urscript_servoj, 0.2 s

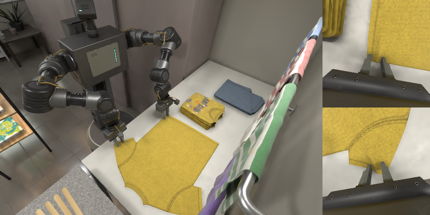R joints 108 31 -118 108 -64 0 -19, 544 -234 836, 18 1 -98, 7 -100 0, 27. L joints 111 5 -126 90 -55 10 -1, 588 91 835, 18 1 -98, 7 -100 0, 27. Torso joints 623. Base. Camera 1041 -470 1649, -46 52 -72, 72 69 4
servoj([1.8874, 0.5433, -2.0680, 1.8830, -1.1195, -0.0086, -0.3323]) # right
rq_move(193) # right
servoj([1.9300, 0.0889, -2.2067, 1.5683, -0.9630, 0.1828, -0.0250]) # left
rq_move(193) # left
set_torso([0.623])
set_base([0.000, 0.000, 0.0000])

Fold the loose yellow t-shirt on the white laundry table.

servoj([1.8807, 0.5482, -2.0704, 1.8846, -1.1134, -0.0172, -0.3352]) # right
rq_move(206) # right
servoj([1.9232, 0.0797, -2.2073, 1.5558, -0.9618, 0.1834, -0.0258]) # left
rq_move(205) # left
set_base([0.000, 0.000, -0.0007])
